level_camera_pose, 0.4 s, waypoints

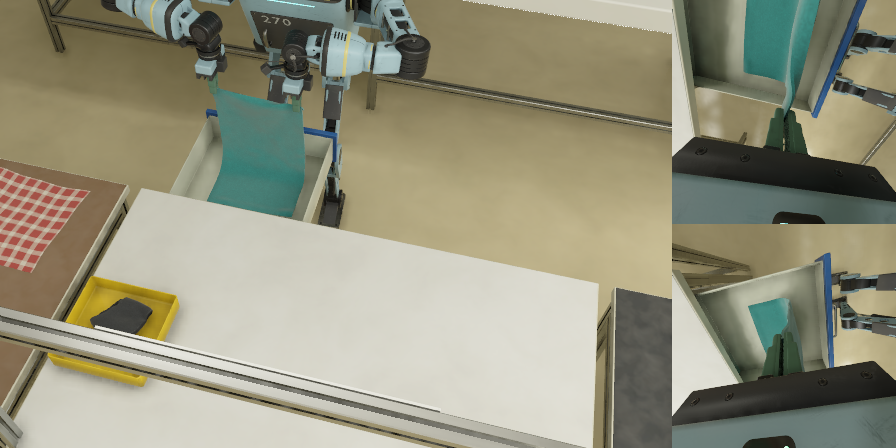R -337 1434 1602, -1 100 -3, 24 4 97, 3. L -94 1449 1546, -1 100 -3, 24 3 97, 4. Base. Camera 2446, 1 79 61, 100 -1 0
R416859650499600497524504597003 L476862636499600497524503597004 B500500500

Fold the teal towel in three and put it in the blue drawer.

R411873631498600494524507597000 L472878617498600493525507597000
